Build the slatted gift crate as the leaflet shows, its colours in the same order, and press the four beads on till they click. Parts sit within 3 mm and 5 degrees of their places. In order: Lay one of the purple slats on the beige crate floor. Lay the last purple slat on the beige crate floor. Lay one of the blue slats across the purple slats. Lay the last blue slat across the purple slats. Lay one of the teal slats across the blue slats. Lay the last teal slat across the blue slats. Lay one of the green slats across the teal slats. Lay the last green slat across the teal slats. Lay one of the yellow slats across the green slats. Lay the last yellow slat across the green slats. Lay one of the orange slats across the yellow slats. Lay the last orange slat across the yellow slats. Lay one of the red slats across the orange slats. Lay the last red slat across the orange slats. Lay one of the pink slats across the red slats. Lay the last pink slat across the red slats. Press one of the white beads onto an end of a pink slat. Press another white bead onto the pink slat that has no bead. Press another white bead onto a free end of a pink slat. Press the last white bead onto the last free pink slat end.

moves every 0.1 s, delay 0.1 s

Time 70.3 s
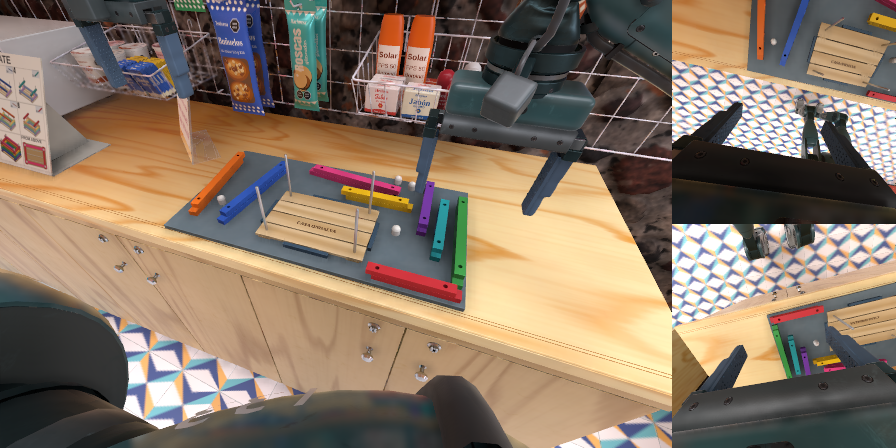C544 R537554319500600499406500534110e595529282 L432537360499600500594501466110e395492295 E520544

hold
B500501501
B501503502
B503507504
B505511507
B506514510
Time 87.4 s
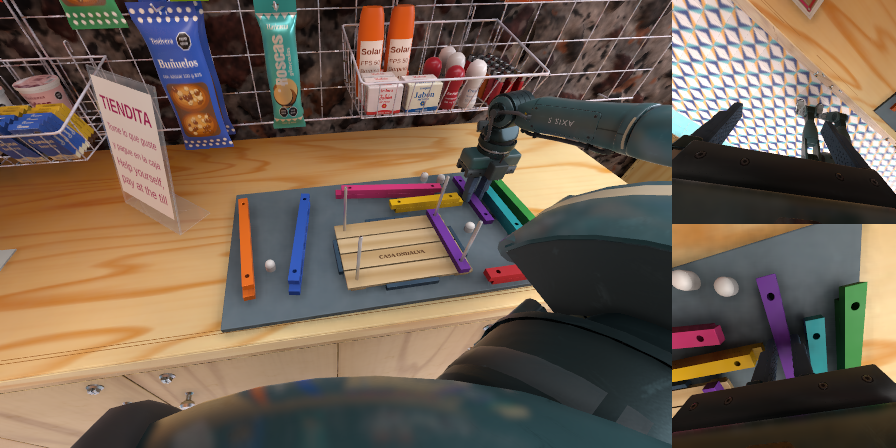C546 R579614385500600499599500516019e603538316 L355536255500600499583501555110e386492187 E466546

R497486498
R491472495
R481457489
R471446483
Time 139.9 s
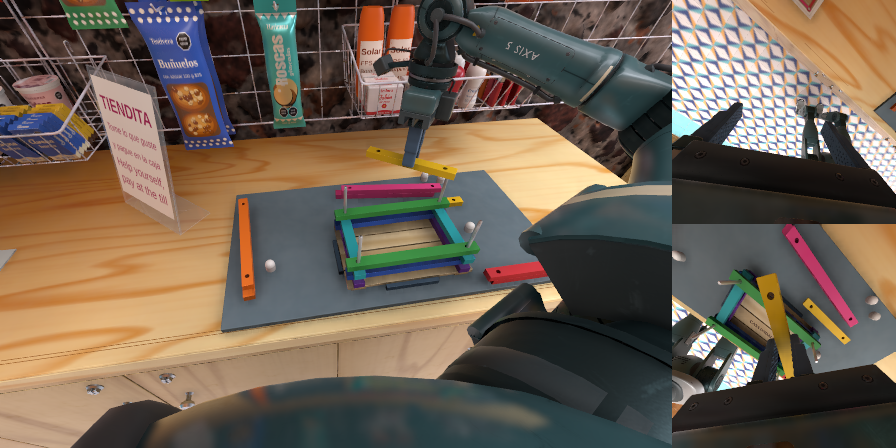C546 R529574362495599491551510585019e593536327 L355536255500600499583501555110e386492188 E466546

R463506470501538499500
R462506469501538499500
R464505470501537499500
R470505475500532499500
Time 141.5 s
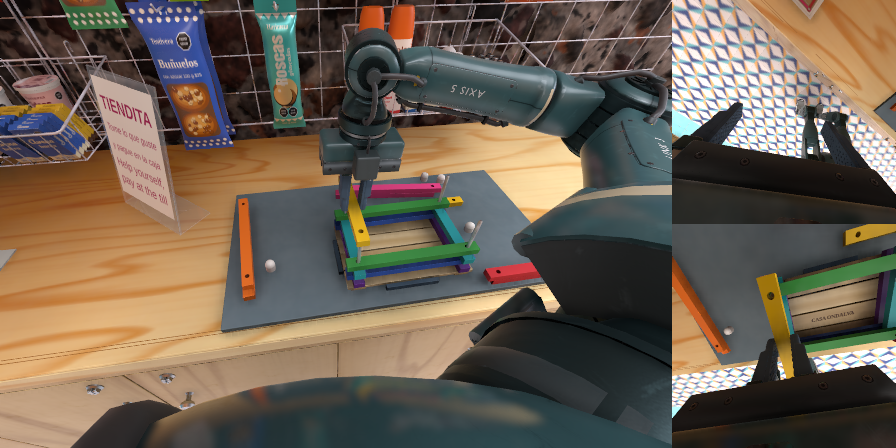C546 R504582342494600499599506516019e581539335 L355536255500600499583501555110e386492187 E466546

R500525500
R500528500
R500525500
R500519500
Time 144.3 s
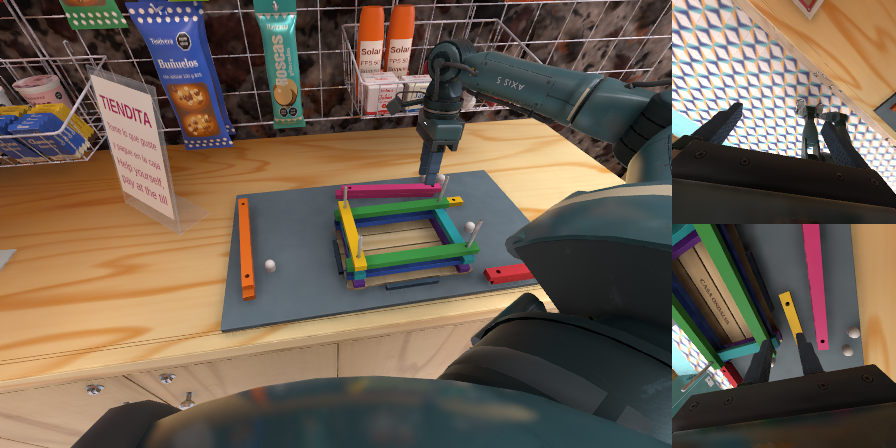C546 R546592377501599484493516598034e593539327 L355536255500600499583501555110e386492187 E466546

R504501503500495500500
hold
hold
R500510500500500500492
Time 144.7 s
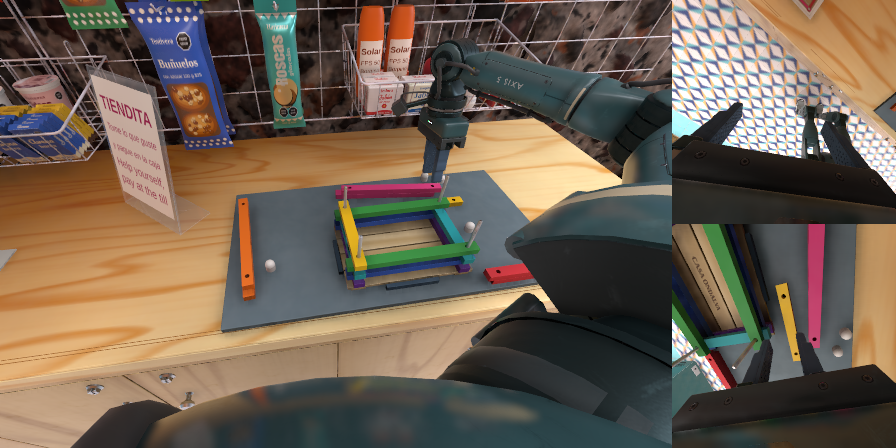C546 R548593379502599484484516597034e592539327 L355536255500600499583501555110e386492188 E466546

R500523500
R500537501
R500544501501501500500
R500535500
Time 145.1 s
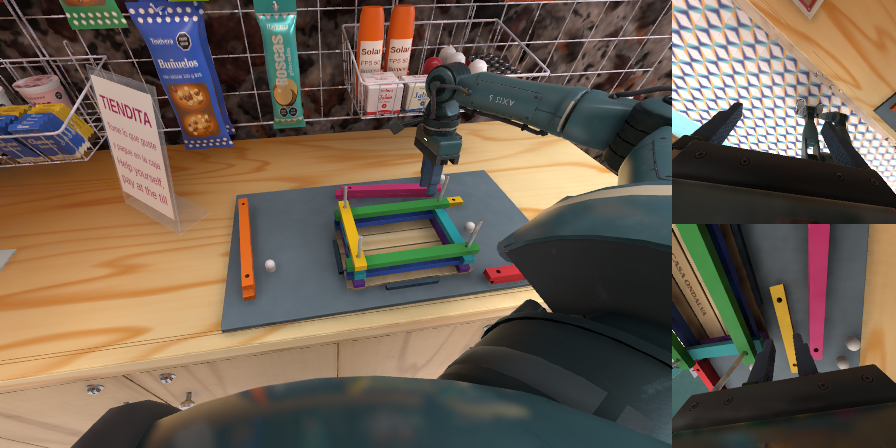C546 R549605379502599484485516597026e592541327 L355536255500600499583501555110e386492188 E466546

R500520499500500500500
R500509500
R500505500500500500474
hold
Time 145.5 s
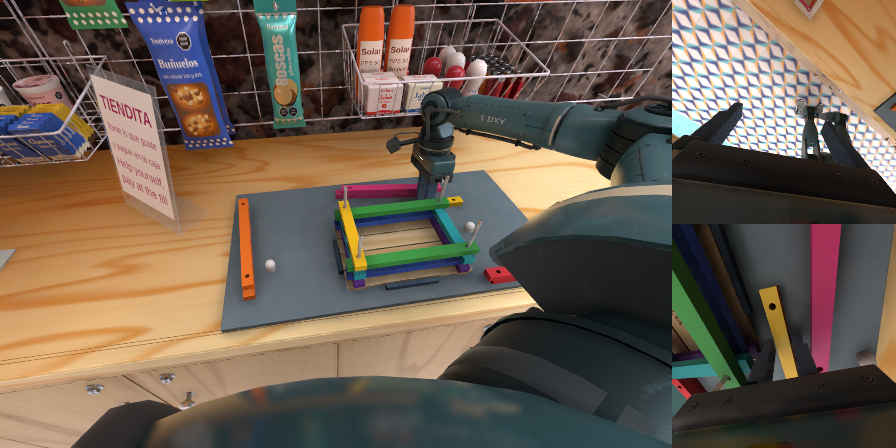C546 R549613379502599484485516598025e591544328 L355536255500600499583501555110e386492187 E466546

R499501500
hold
R499500500
R500492499
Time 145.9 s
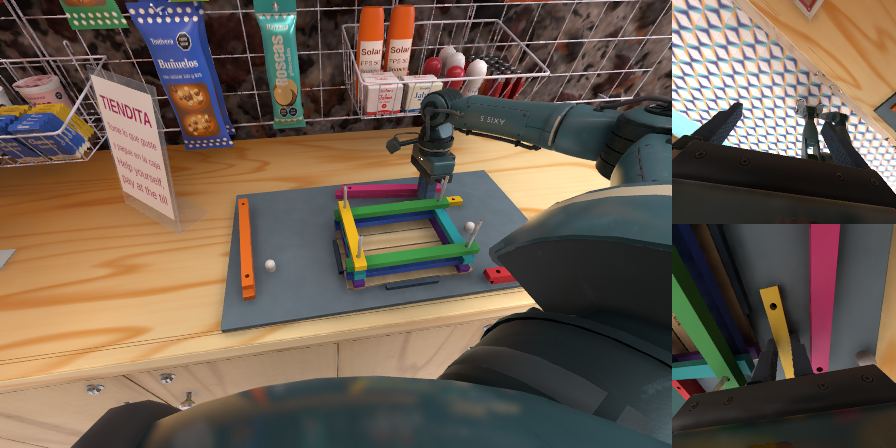C546 R549613379502599484485516598019e591544328 L355536255500600499583501555110e386492188 E466546

R500479499500501500500
R500460498501504500500
R501446496500507500500
R502440493500511500500
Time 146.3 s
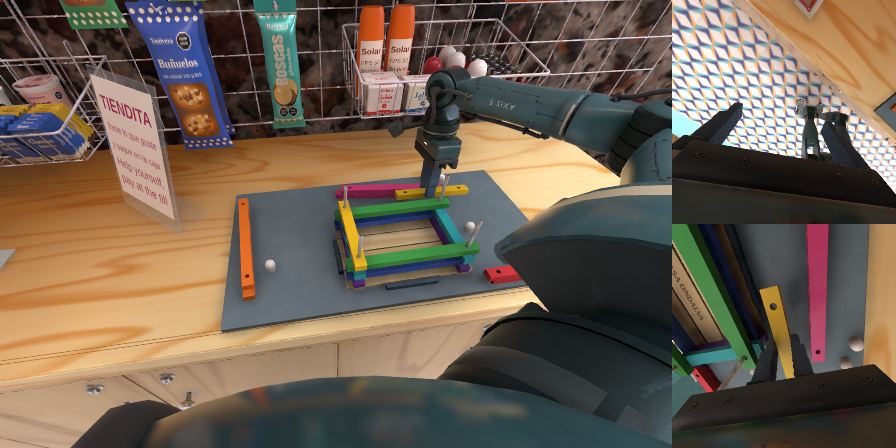C546 R548601378502599485489515598019e593542327 L355536255500600499583501555110e386492187 E466546

R502441491500515500500
R502452488501520500500
R503466486501525500500
R503482483501530500500
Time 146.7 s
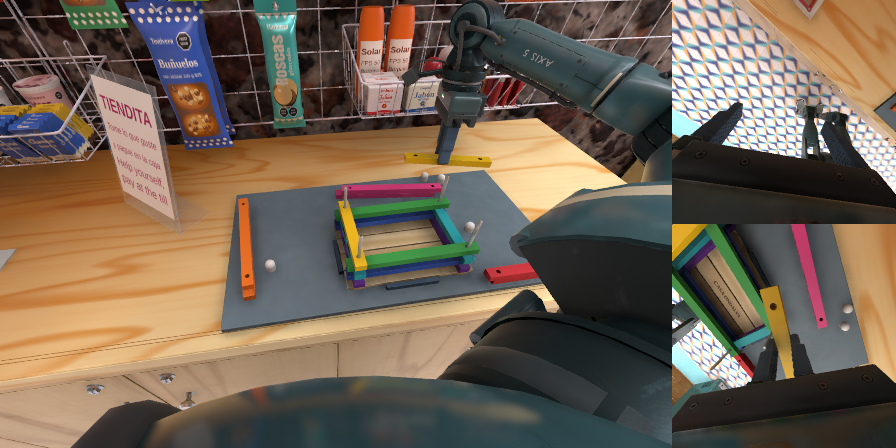C546 R549578374498599487515513598019e596537324 L355536255500600499583501555110e386492187 E466546

R504495481501534499500
R504502480502536499500
R503504480502536499500
R504504479501536499500
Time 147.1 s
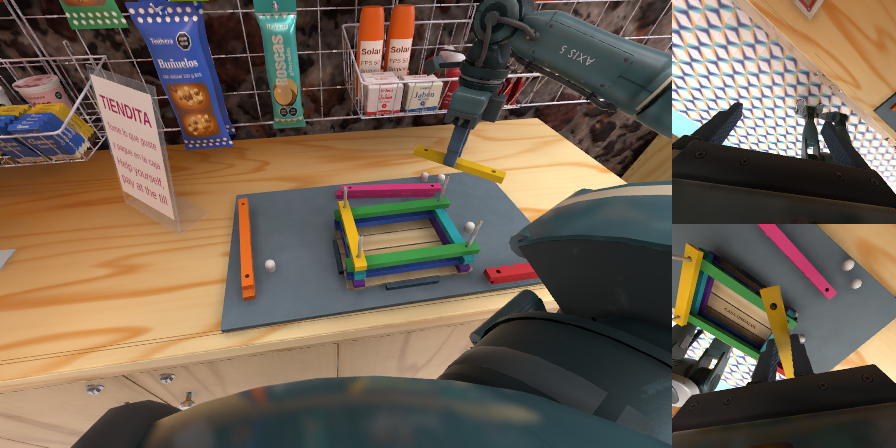C546 R551575366494599492561510579019e603536316 L355536255500600499583501555110e386492187 E466546

R504504480501537499500
R504504481501536499500
R503503482501533498500e511501485
R502502486500525499500
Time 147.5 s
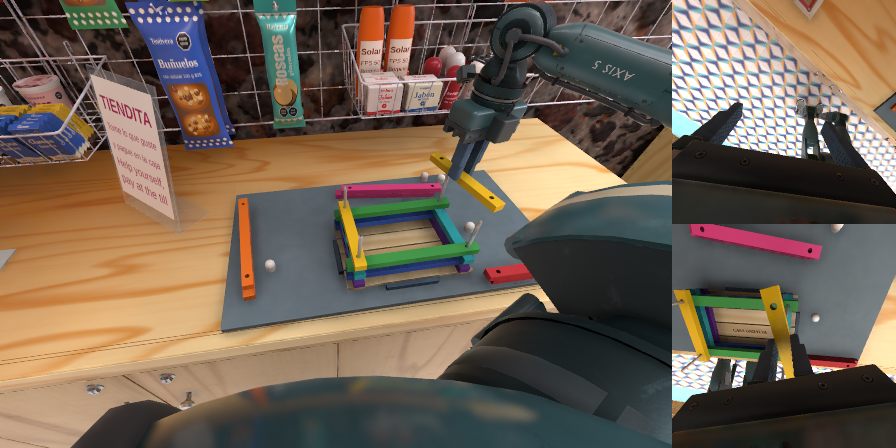C546 R553577357493600497593507536019e609534307 L355536255500600499583501555110e386492188 E466546

R502502491500516499500
R501502495500508499500
hold
hold
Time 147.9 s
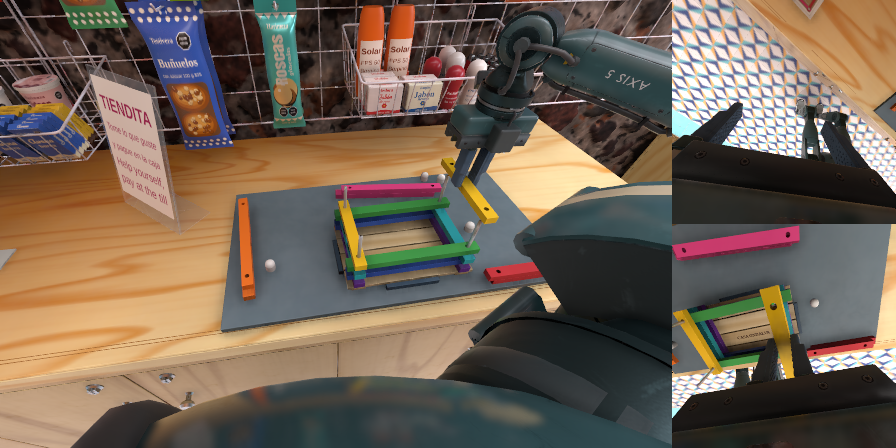C546 R553578354495600499599505516019e611534304 L355536255500600499583501555110e386492188 E466546

hold
R500502499
R500504499
R500505499
R500506500
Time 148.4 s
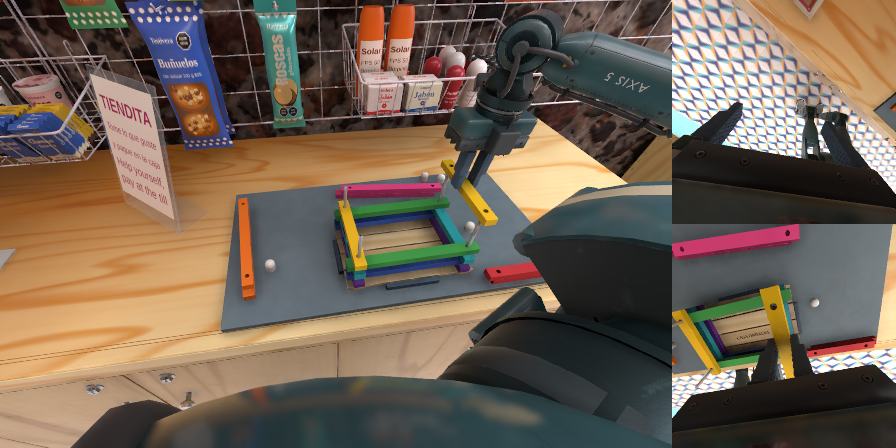C546 R553579353495600499599505516019e611534303 L355536255500600499583501555110e386492188 E466546

R500507500
R500510500
R500519500
R500526500
